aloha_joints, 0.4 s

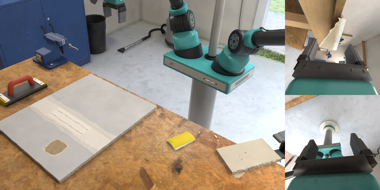R joints -21 18 98 -20 73 28, 554 -199 276, 0 0 -100, 0 -100 0, 94. L joints 58 42 88 87 79 -57, 508 636 -9, 90 -44 0, 0 -1 100, 80. Camera 1360 819 736, -57 -59 -58, -72 70 0
[1.014, 0.727, 1.530, 1.526, 1.378, -0.996, 0.85, -0.363, 0.315, 1.702, -0.342, 1.270, 0.489, 1.00]

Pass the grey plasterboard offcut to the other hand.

[0.961, 0.744, 1.507, 1.552, 1.341, -0.988, 0.85, -0.363, 0.315, 1.702, -0.342, 1.270, 0.489, 1.00]
